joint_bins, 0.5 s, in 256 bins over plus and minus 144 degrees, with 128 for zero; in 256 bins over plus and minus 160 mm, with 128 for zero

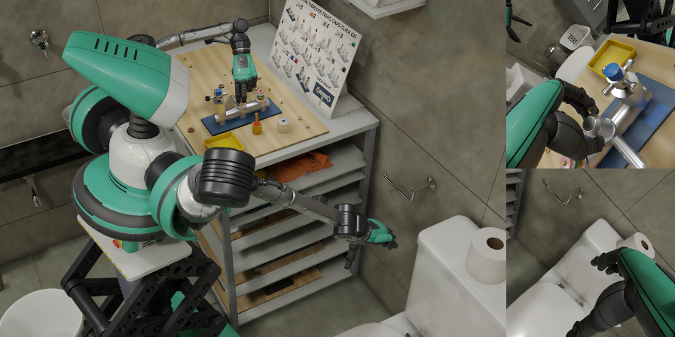R joints 25 146 -51 128 -7 13 129, 362 -469 932, 0 0 -100, 100 0 0, 96, tips 15 -12 123, 21 106 124, 4 106 125, -13 107 122, -28 104 102. L joints 105 44 -95 62 130 -99 -102, 545 251 936, 0 0 -100, 53 85 0, 29, tips 14 -22 125, 24 -67 125, 6 -65 126, -10 -43 56, -22 -42 51. Torso joints 200. Base. Camera -407 -1041 2045, 45 59 -67, 77 -63 -4

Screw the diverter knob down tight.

128 128 128 128 128 128 128 255 128 128 128 128 128 128 128 128 128 128 128 128 128 128 128 133 146 124 155 116 161 180 88 128 130 128 128 127 128 127 126 127 128 128 128 128 128 128 128 128 128 128
